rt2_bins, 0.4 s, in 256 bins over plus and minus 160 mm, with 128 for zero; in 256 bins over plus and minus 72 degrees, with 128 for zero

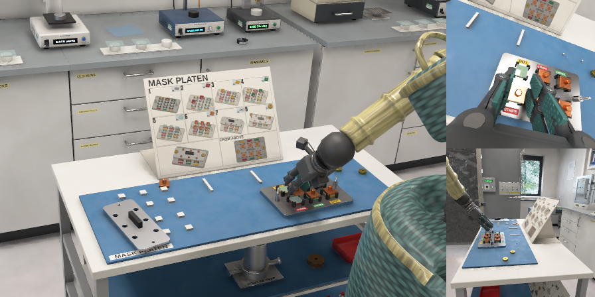R 656 -123 86, 65 -3 -76, -5 -100 0, 29. Camera -551 823 963, 77 -45 -46, -48 -88 6

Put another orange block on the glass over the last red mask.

0 128 127 122 128 128 128 209
